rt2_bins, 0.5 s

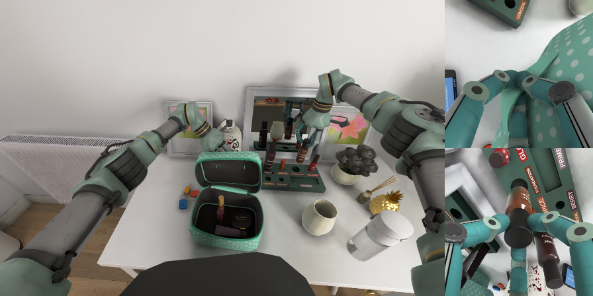R 628 -408 943, 0 0 -100, -42 91 0, 23, tips 0 -19 146, 16 9 146, -18 10 146. L 587 -88 909, -23 -60 -76, -57 -55 61, 0, tips 0 5 148, 5 -4 148, -9 -7 149. Base. Camera 112 -10 1390, 75 -7 -66, -9 -100 0

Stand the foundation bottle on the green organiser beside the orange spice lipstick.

0 128 128 101 128 128 128 240 128 128 128 128 128 128 128 128 128 128 128 128 128 128 128 176 128 128 128 128 128 128 128 128 128 128 128 128
